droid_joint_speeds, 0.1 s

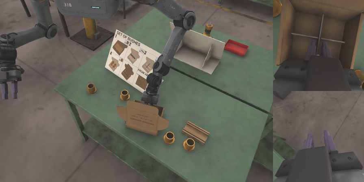R joints -17 10 23 126 -55 -44 36, 453 -297 328, 76 20 -61, 26 -97 0, 32. L joints -37 47 -21 102 0 -24 43, 256 349 62, 49 -8 -87, -16 -99 1, 19. Torso joints 720. Base. Camera 923 388 1093, -62 -10 -78, -17 99 1

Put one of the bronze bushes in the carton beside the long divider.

[0.00, 0.00, -0.01, 0.00, 0.01, 0.00, 0.00, 0.66, -0.25, 0.42, 0.29, 0.40, -0.24, -0.04, 0.28, 0.80, 0.000, 0.000, 0.000, 0.00]
